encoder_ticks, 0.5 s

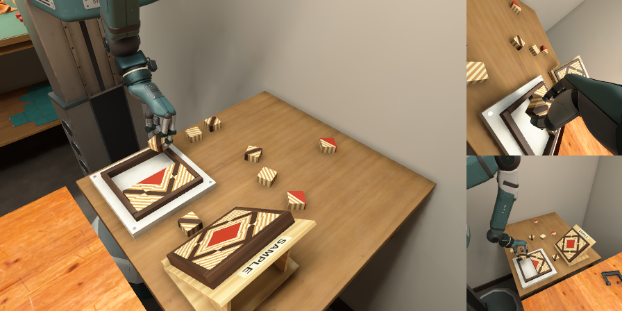R joints 12 62 144 -66 -23, 367 -63 88, 3 -25 -97, 99 12 0, 21, tips 16 21 125, 15 70 126, 7 45 65. Torso joints 899. Base. Camera 913 -381 575, -51 54 -67, 73 68 0
2180,2756,3689,1298,1781,21,16,21,125,15,70,126,7,45,65,899,0,0,2048

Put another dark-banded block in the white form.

2376,2768,3621,1346,1740,6,16,29,123,16,64,124,7,45,64,899,0,0,2048
